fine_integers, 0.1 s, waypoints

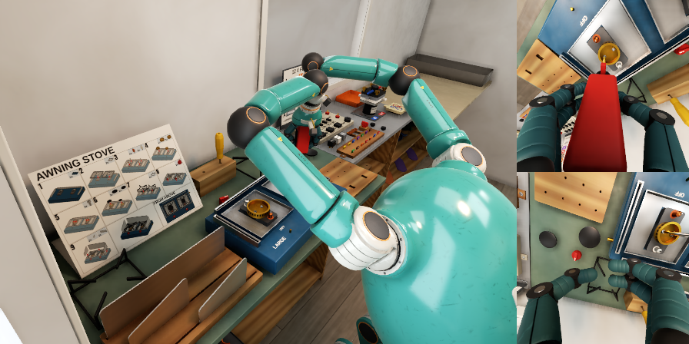R 597 -146 213, 1 0 -100, -48 87 0, 13, tips 0 -16 130, 12 15 130, -12 14 131. L 498 -26 234, 24 -18 -95, 56 83 -2, 35, tips 0 24 144, 12 -28 146, -12 -28 146. Base. Camera -137 725 752, 62 -56 -55, -64 -76 5
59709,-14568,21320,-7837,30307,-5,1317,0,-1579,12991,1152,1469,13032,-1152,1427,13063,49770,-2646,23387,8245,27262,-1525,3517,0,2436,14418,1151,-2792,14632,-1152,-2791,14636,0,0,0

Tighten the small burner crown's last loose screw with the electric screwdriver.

59691,-14566,21333,-7839,30289,-20,1323,0,-1495,12993,1152,1480,13025,-1151,1453,13077,49891,-2731,23594,8245,27230,-1421,2060,0,-1037,12693,1151,264,13483,-1152,304,13440,-5,-53,6
